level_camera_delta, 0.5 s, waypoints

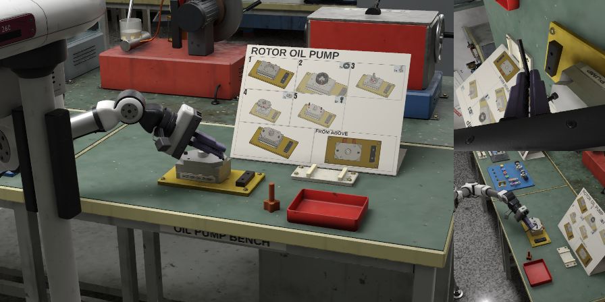R -32 602 1608, 86 50 6, -50 87 -3, 4. Base. Camera 1552, -1 35 94, 100 2 0

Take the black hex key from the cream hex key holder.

R500501500499501500516 B500500500
